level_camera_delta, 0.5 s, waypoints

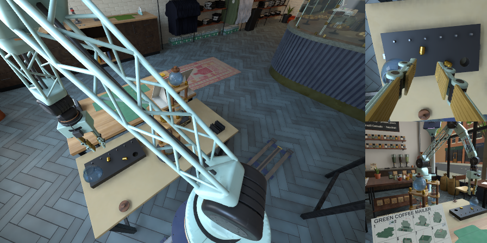R -508 701 426, 2 100 1, 91 -2 40, 44. Base. Camera 1661, 0 75 66, 100 0 0

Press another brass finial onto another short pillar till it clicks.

R489638497500500503500 B500500500
